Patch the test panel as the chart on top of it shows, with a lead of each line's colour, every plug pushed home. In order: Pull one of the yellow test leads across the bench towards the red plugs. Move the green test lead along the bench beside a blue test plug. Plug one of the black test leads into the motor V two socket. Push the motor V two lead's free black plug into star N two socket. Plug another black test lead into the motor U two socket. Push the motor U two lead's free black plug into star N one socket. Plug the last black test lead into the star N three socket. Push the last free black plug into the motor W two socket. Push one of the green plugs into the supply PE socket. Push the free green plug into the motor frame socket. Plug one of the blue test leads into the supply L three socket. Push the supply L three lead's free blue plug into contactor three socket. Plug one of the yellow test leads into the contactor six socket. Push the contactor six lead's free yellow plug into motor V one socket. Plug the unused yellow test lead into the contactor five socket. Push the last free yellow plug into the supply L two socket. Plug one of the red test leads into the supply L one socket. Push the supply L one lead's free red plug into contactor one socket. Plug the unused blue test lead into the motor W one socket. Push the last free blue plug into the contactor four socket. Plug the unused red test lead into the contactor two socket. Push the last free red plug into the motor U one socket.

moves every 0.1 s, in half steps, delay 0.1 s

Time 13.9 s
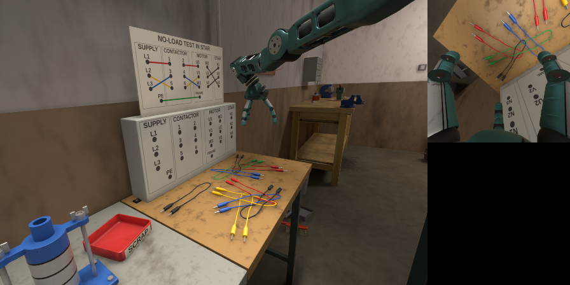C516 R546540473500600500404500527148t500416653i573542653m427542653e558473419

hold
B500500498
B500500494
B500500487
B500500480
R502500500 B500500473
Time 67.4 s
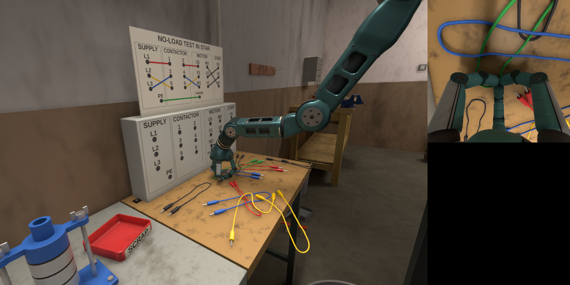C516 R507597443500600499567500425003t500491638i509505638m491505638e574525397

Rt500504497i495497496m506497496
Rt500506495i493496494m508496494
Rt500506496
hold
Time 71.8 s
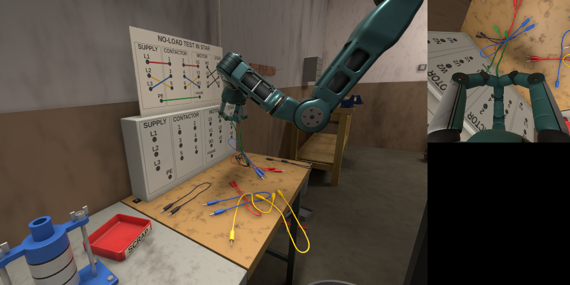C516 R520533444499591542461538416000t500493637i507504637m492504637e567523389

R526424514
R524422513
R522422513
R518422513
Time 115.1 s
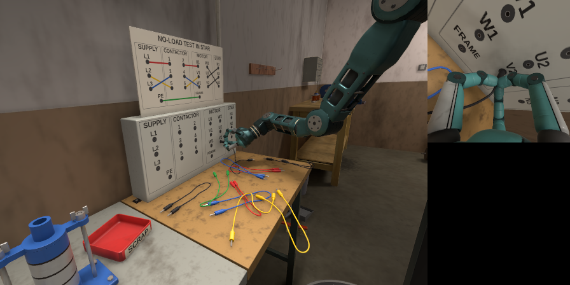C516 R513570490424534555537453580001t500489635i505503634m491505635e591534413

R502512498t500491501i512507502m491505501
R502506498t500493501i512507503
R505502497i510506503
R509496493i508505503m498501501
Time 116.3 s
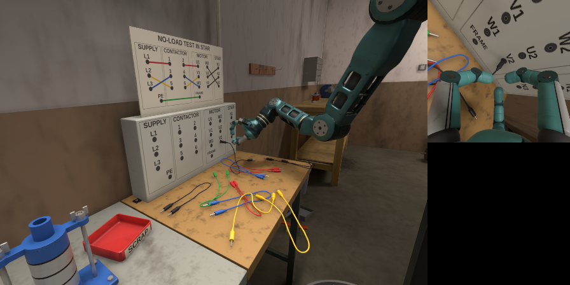C516 R525561482433556549528458586024t500480637i518510636m482510637e594536410

R516482488490500486500
hold
hold
hold
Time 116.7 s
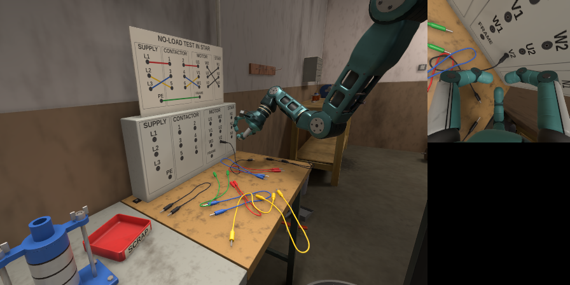C516 R528558479438564545525462589024t500480637i518510636m482510637e593535412

hold
R513490492498510500500
R524482485496522497500
R531490482495540495500
R528504484493556493500
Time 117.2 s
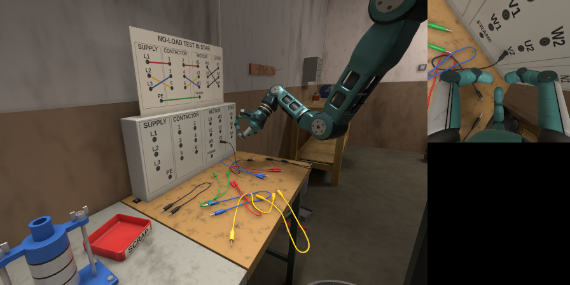C516 R530556478442565549531463587024t500480637i518510636m482510637e594537410

R524516485491566493500
R521524491491568493500
R519530495491566495500
R516532498490566497500
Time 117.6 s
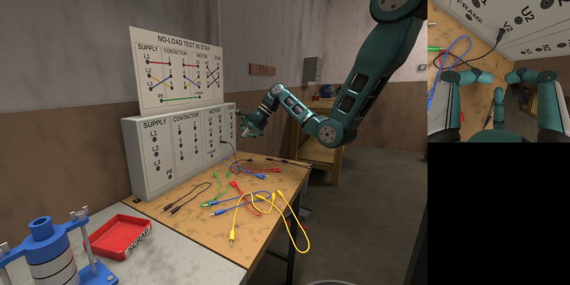C516 R536559476470571564563465569024t500480637i518510636m482510637e595540400

R514536498488566498500
R512536502488566500500
R508538503490566503500
R505538507490566503500
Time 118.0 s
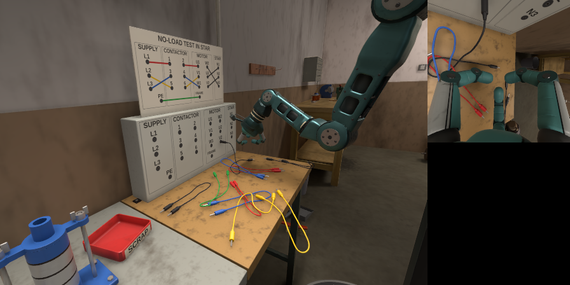C516 R541567476506577563590468530024t500480637i518510636m482510637e591540397

R503540508490566503500
R498540514489566505500
R487542518489566507500
R478540525491562509500
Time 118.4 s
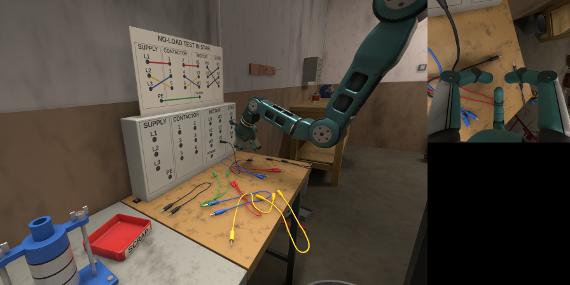C516 R542574477529581551595470493024t500480637i518510636m482510637e586538400

R470532528495546507500
R470522526497526504500
R480510515498510502500
hold
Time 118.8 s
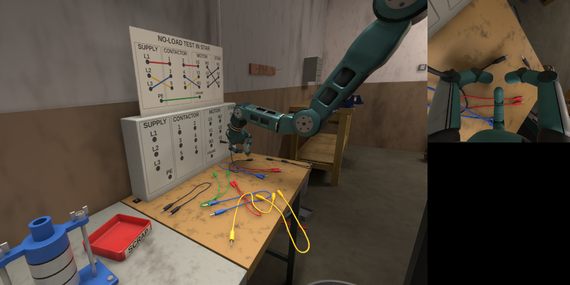C516 R536581483540585535589473463024t500480637i518510636m482510637e575530410

Rt500499500
hold
hold
hold
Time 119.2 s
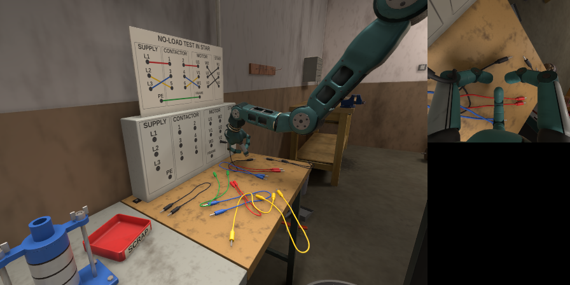C516 R536581483540585535589473463024t500479637i518510636m482510637e575530410

R510512514500506500500
R523524525500510500500
R532530533500512500500
R532532533500510500500
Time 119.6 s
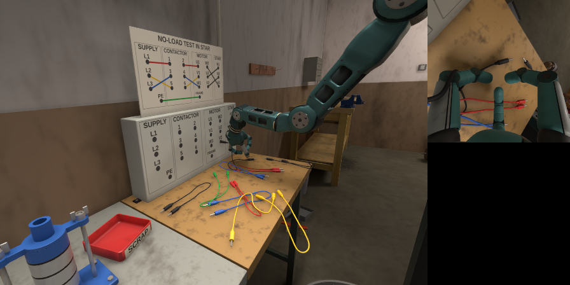C516 R539584486541585533587473459025t500479637i518510636m482510637e575530411

R532532535500510500500
R528530532500510500500t500501499
R521528521
R511528510
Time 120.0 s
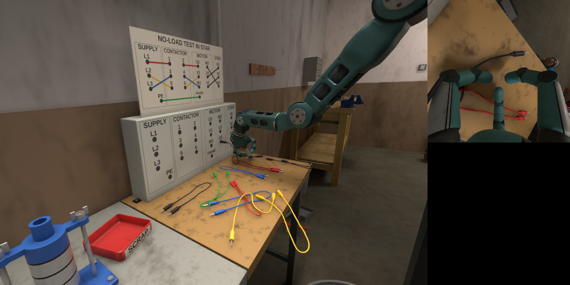C516 R545591493544585530584473453024t500479636i518510636m482510637e576527416

R504524503
R500518502t500502500i498499500m503499500
R500514500t500504501i496498500m504497500
R500512500t500504501i496498500
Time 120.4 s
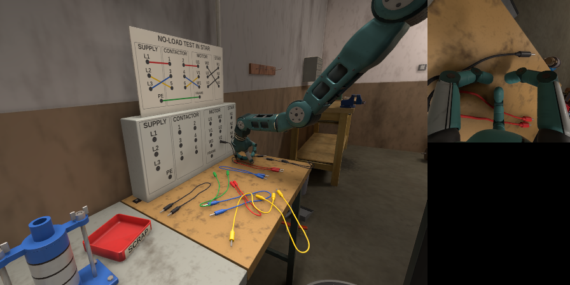C516 R546595494544585530584473453022t500481636i517510636m483510637e575526418

Rt500504500i496498500m504497500
Rt500504500i496497500m504498500
Rt500504500i496497500m504498500
Rt500504500i496497500m504498500
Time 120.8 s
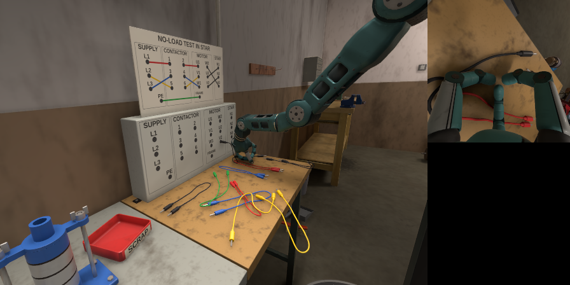C516 R546596493543585530584473453010t500487636i512507637m489507636e575526418

Rt500504500i496497500m504498500
Rt500504500i496497500m504498501
Rt500505500i495497500m504498501
Rt500505500i495497500m504498501
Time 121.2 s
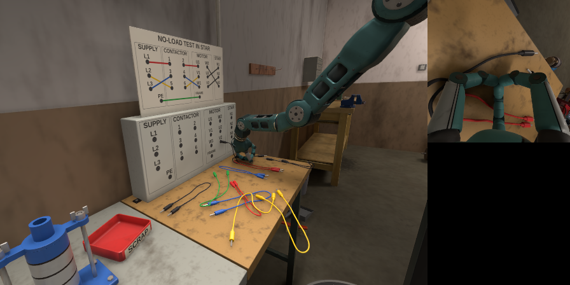C516 R546596493544585529584473453001t500491637i508504637m492504636e575526418

Rt500497500i503502499m497502500
R500498500t500491499i508505498m491505499
R500492500t500488499i511506498m486508498
R500492500m487508499
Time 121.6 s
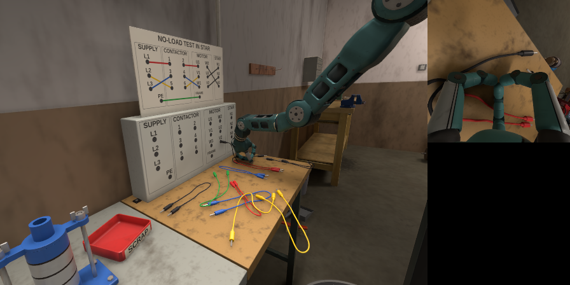C516 R546595494544585530584473453015t500484637i513508636m486508636e575526418

R500494500m495503500
R500494500m500500501
R500486500
R500460500m502499501
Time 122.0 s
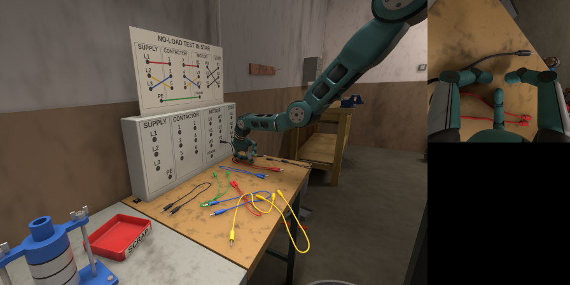C516 R546593494544585530584474453025t500479637i518510636m481511636e576527417

R500438500
R500450500
R502480498
R500498498
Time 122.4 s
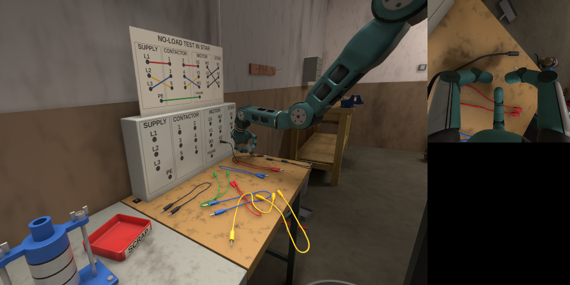C516 R546585493543585530584474453025t500479637i518510636m482510637e577528416

hold
hold
hold
R520508519500508500500
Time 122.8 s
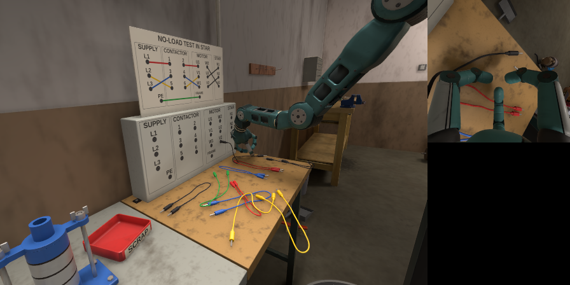C516 R546585493544585530584473453025t500479637i518510636m482510637e577528416

R541516538500514500500
R552518548500516500500
R552518548500516500500
R550518545502516500500
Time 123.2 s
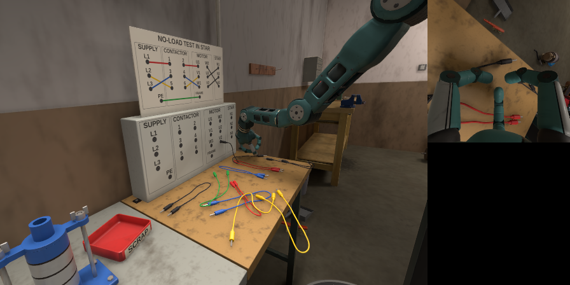C516 R554588500546585526579473445025t500479637i518510636m482510637e577525421

R547520541502516500500
R533524527500510500500
R514524514
R504524503
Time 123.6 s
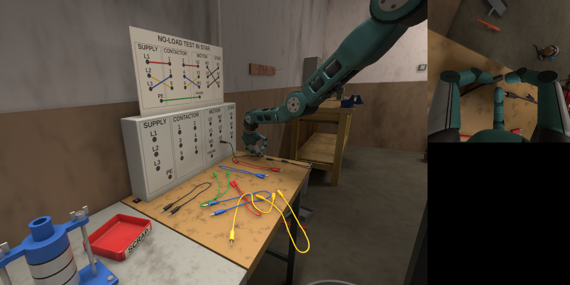C516 R562593507549585521574473438025t500479637i518510636m482510637e578519430

R500518500t500503500i498499500m503498500
R500514500t500505500i496498500m505497500
R500510500t500505500
Rt500504500i496498500m505497500
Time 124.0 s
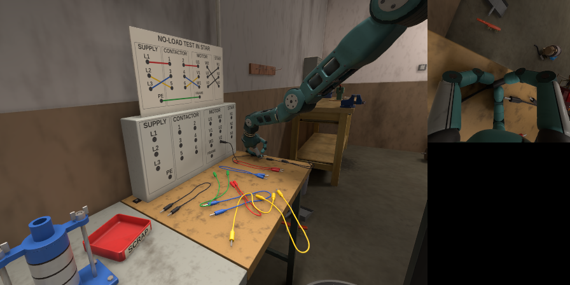C516 R562595508548585522574473438018t500483637i516509636m485509637e577517431

Rt500504500i496498500m505497500
Rt500499500i496498500m500500499
Ri496498500m499500499
Ri496498500
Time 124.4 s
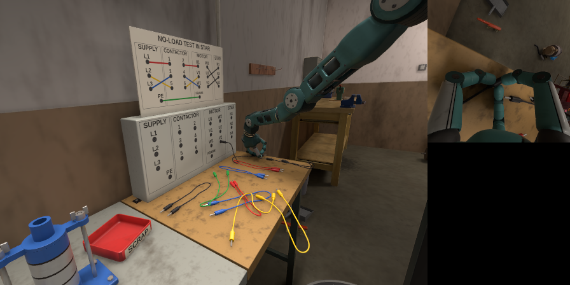C516 R562596507548585521574473439012t500485637i512507636m487508637e577516432

Rt500501499i499500499m502499499
Rt500504498i497498498m505497498
Ri496498497m505497497
Ri498499499m504498498
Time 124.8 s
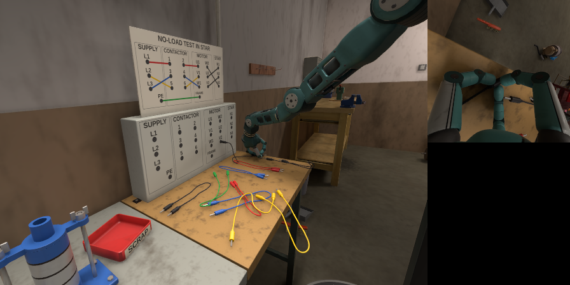C516 R562596507548585521574473438011t500485636i510506635m487508636e577517432

R500500500t500500499i500500501m501500499
R500494500t500498501i502501502m499501500
R500494500t500497501i503502502m498501500
R500494498t500497501i504502501m497501500
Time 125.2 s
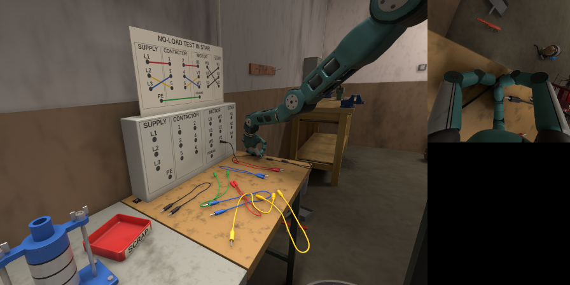C516 R562595508548585521574473438012t500484636i510506636m486508636e578517431

R500492498t500496500i505503500m497502500
R500486500i506504500m497502500
R500476500
R498468500
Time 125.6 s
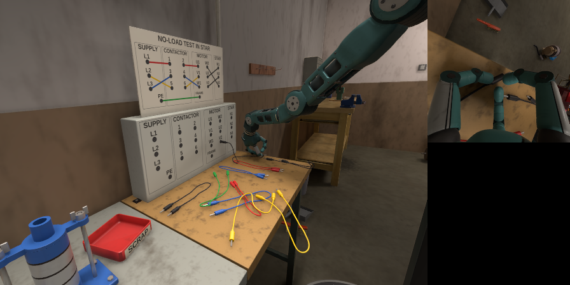C516 R562592508548585522574473438022t500480637i516509636m483510636e579519429

R483460492
R466456485
R456460480
R458468480
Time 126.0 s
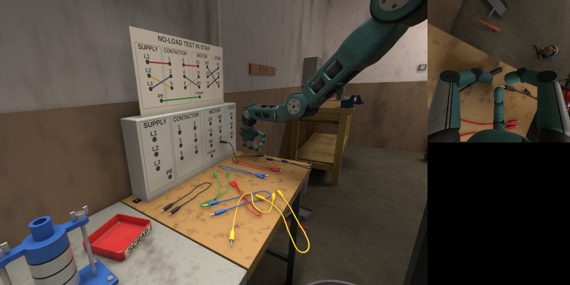C516 R556584505548585522574474439024t500480636i517510636m482510636e577521426

R473482488
hold
R500500500
hold
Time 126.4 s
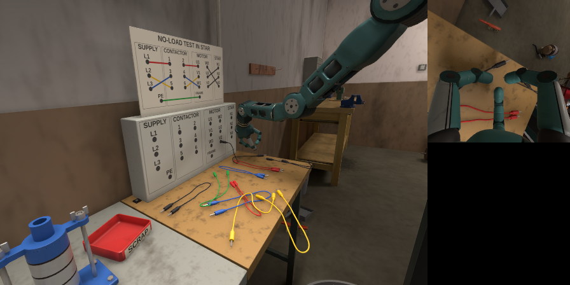C516 R553581503548585521574473438024t500480636i517510636m482510636e575520426

hold
R517518510500502500500
R536536519500506500500
R547546525500508500500
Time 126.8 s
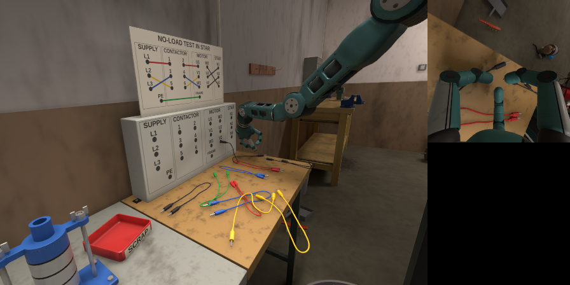C516 R555584505549585521573473438024t500480636i517510636m482510636e575520426

R543544524502506500500
R530538516
R513530506
R502524500500500500500
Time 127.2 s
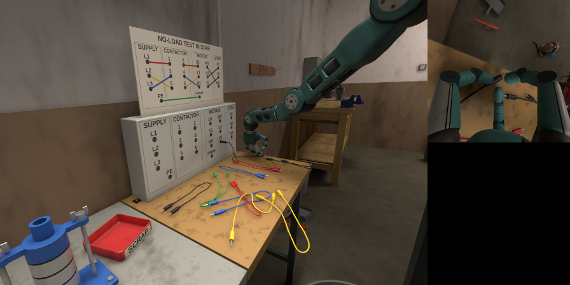C516 R563593509549585520571473435024t500480636i517510636m482510636e577516432

R500520500t500504500i498499500m502499500
R500514500t500506500i496498500m504498500
R500510500m504498500
R502508498t500504500i496498500m504498500
